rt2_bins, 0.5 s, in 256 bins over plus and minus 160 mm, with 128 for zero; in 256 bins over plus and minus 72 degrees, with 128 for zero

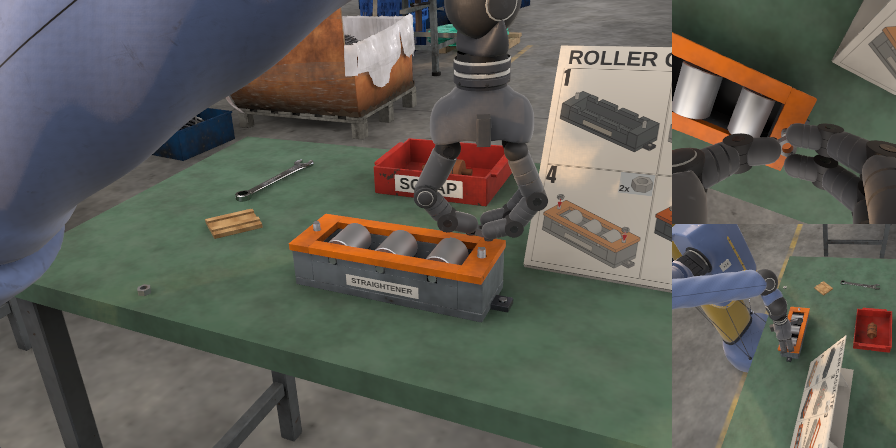R 680 -315 948, 0 0 -100, 59 -81 0, 3, tips 0 -14 158, 15 11 160, -15 11 160. Base. Camera 63 -713 1306, 63 65 -42, 69 -72 -8

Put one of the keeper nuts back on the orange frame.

0 127 128 113 128 128 128 255 128 128 128 128 128 128 128 128 128 128 128 128
